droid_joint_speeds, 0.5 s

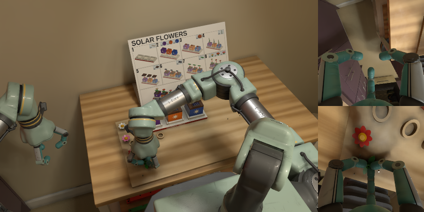R joints 98 -1 -102 100 -112 92 -14, 393 92 16, 0 0 -100, -7 -100 0, 8, tips 0 -19 133, 7 4 134, -8 4 133. L joints 115 65 -103 104 -118 119 -74, 447 387 146, 0 -1 -100, 30 -95 1, 42, tips 0 29 133, 25 -14 133, -25 -14 133. Torso joints 329. Base. Camera -115 177 847, 66 -18 -73, -29 -96 -3

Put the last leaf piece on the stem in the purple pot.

[0.00, 0.00, 0.00, 0.00, 0.00, 0.00, 0.00, 1.00, 0.000, 0.007, -0.003, 0.000, 0.001, -0.005, 0.008, -0.006, -0.005, 0.00, 0.00, 0.00, 0.00, 0.00, 0.00, 0.00, 0.71, 0.000, 0.000, 0.000, 0.000, 0.000, 0.000, 0.000, 0.000, 0.000, 0.000, 0.000, 0.000, 0.000]
